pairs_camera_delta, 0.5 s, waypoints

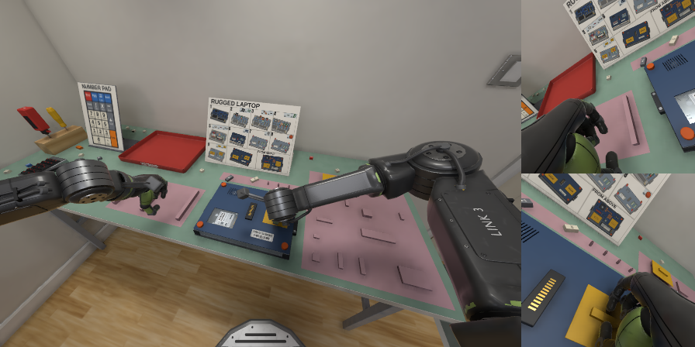R 62 142 594, -2 73 68, 35 -63 69, 8, tips 17 30 106, 20 60 106, 7 45 63, -10 43 56, -22 42 51. L -299 91 520, -1 75 66, 1 66 -75, 15, tips 17 -25 107, 18 -68 108, 6 -44 74, -10 -40 66, -21 -39 60. Base. Head 0 42. Camera 1323, 0 -74 -67

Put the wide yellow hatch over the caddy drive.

R: position x=+60 y=-53 z=+10 rotation rx=-0.6 ry=-0.3 rz=-0.7 grip=+3 thumb thumb_x=+0 thumb_y=-1 thumb_z=+1 index index_x=-1 index_y=+5 index_z=+1 middle middle_x=+0 middle_y=-2 middle_z=+10 ring ring_x=+0 ring_y=-2 ring_z=+7 little little_x=+1 little_y=-2 little_z=+7 | L: position x=+0 y=+0 z=-1 grip=+1 thumb thumb_x=+0 thumb_y=-1 thumb_z=+0 index index_x=+0 index_y=+0 index_z=+0 middle middle_x=+0 middle_y=+0 middle_z=+0 ring ring_x=+0 ring_y=+0 ring_z=-1 little little_x=+0 little_y=+0 little_z=+0 | base forward=+0 left=+0 turn_left=+0.0
